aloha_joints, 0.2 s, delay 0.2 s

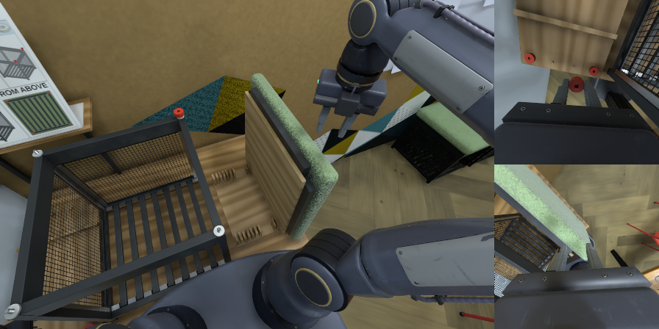R joints -17 -16 -14 102 -24 93 42, 289 -327 526, 3 -1 -100, -64 -77 -1, 36. L joints 43 27 -22 120 2 16 -57, 215 485 152, 1 0 -100, 12 -99 0, 29. Torso joints 578. Base. Camera 38 -27 881, 53 -22 -82, -38 -92 0
[0.757, 0.477, -0.384, 2.095, 0.043, 0.282, -0.999, 0.26, -0.297, -0.280, -0.239, 1.780, -0.422, 1.621, 0.734, 0.33, 0.578, 0.000, 0.000, 0.000]

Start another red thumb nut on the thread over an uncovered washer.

[0.385, 0.177, -0.669, 2.134, -0.118, 0.568, -0.550, 0.21, -0.297, -0.280, -0.240, 1.780, -0.421, 1.621, 0.734, 0.33, 0.578, 0.000, 0.000, 0.000]
